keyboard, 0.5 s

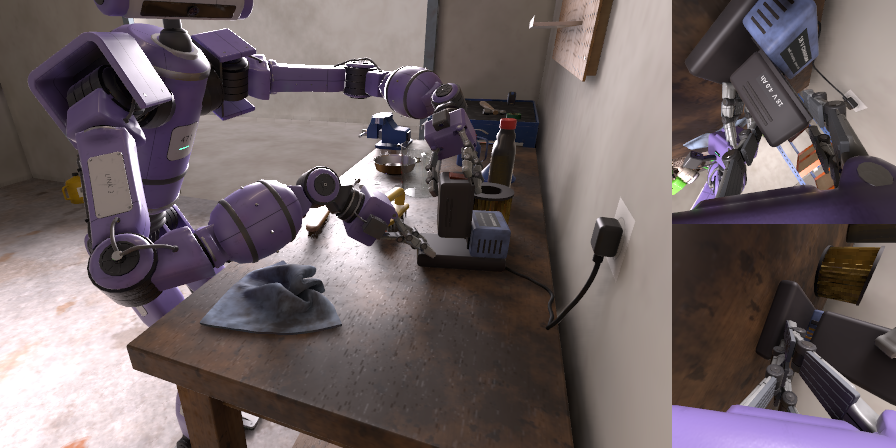R 167 383 729, 83 55 10, 54 -84 6, 0. L 226 264 772, -15 49 -86, 83 -41 -38, 65. Camera 424, -1 42 91, 100 2 0

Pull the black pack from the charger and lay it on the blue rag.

R> d1 r20 L> a2 r40 x8
